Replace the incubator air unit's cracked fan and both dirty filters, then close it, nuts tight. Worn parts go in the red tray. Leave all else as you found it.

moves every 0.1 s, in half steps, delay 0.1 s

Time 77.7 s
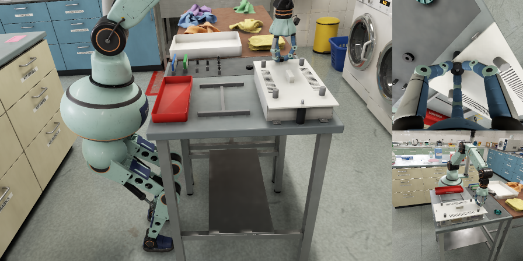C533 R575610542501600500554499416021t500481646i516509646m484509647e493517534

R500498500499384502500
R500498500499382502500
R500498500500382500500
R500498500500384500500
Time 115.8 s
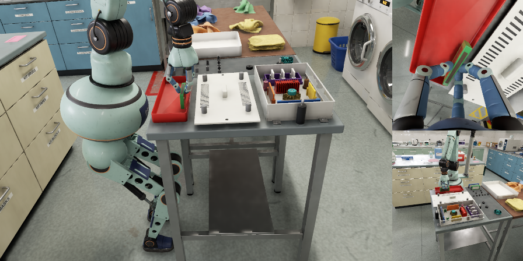C533 R484615489496600501600504495005t500483646i507505644m496505646e445485523

R498520499
hold
R500502500
hold
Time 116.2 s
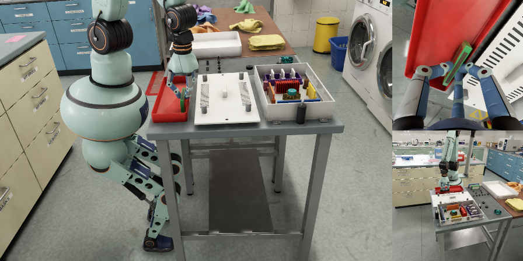C533 R484618489496600501600504495005t500483646i507505644m496505646e447485521

hold
R500502500
R500504500
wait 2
Rt500510496i490493494m511492493
R500502500t500499500i499500500m501500500
Rt500498500i502501500m498501500
Rt500496500i503502500m497502500
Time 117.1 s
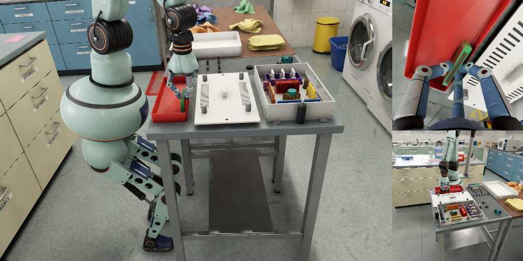C533 R484618489496600501600504495008t500481647i508505645m495506646e447485521

Rt500494500i507504500m489505500
Rt500494499i508504501m488505500
Rt500498500i507503502
Rt500503500i505502501
